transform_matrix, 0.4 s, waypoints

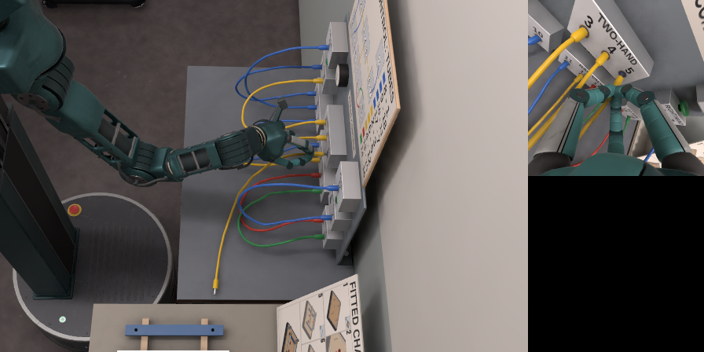R 637 -1 1028, 84 1 -54, 18 -95 26, 0, tips 0 -9 152, 2 1 151, -8 4 152. Base. Camera 426 -769 2428, 7 45 -89, 100 -3 6
matrix: 0.513 0.182 0.839 0.637 0.313 -0.950 0.015 -0.001 0.800 0.255 -0.544 1.028; gripper: 0.000; thumb: 0.000 -0.009 0.152; index: 0.002 0.001 0.151; middle: -0.008 0.004 0.152
base: 0.000 0.000 0.000

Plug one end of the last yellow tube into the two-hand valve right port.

matrix: 0.470 0.120 0.874 0.661 0.298 -0.954 -0.030 0.001 0.831 0.274 -0.484 1.027; gripper: 0.047; thumb: 0.000 0.023 0.129; index: -0.033 -0.019 0.113; middle: 0.031 -0.018 0.114
